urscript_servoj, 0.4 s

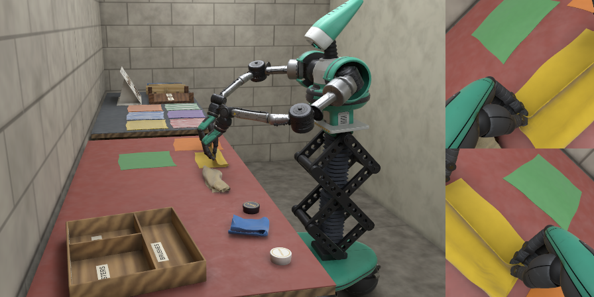R joints 93 36 -110 79 81 -44 39, 587 -128 53, -21 7 -98, 95 24 -19, 0, tips 16 43 124, 22 53 126, 3 49 126, -13 47 122, -28 48 109. L joints 64 27 -65 75 53 -66 33, 594 79 51, -21 -6 -98, -96 23 19, 0, tips 15 -46 125, 20 -57 127, 3 -49 127, -13 -47 122, -28 -49 109. Torso joints 279. Base. Camera 864 1977 641, -16 -95 -28, -99 16 0
servoj([1.6202, 0.6247, -1.9188, 1.3838, 1.4106, -0.7605, 0.6725]) # right
rq_move(255) # right
set_thumb([0.016, 0.043, 0.124]) # right
set_index([0.022, 0.053, 0.126]) # right
set_middle([0.003, 0.049, 0.126]) # right
set_ring([-0.013, 0.047, 0.122]) # right
set_little([-0.028, 0.048, 0.109]) # right
servoj([1.1142, 0.4673, -1.1394, 1.3060, 0.9193, -1.1441, 0.5708]) # left
rq_move(255) # left
set_thumb([0.015, -0.046, 0.125]) # left
set_index([0.020, -0.057, 0.127]) # left
set_middle([0.003, -0.049, 0.127]) # left
set_ring([-0.013, -0.047, 0.122]) # left
set_little([-0.028, -0.049, 0.109]) # left
set_torso([0.279])
set_base([0.000, 0.000, 0.0000])

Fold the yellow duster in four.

servoj([1.5671, 0.4838, -1.8834, 1.1077, 1.6134, -0.8534, 0.4525]) # right
set_thumb([0.018, 0.069, 0.112]) # right
set_index([0.020, 0.036, 0.119]) # right
set_middle([0.004, 0.040, 0.121]) # right
servoj([1.1754, 0.3237, -1.1327, 1.0117, 1.0112, -1.1806, 0.4196]) # left
set_thumb([0.018, -0.073, 0.112]) # left
set_index([0.019, -0.038, 0.119]) # left
set_middle([0.004, -0.040, 0.121]) # left
set_base([0.000, 0.000, 0.0001])
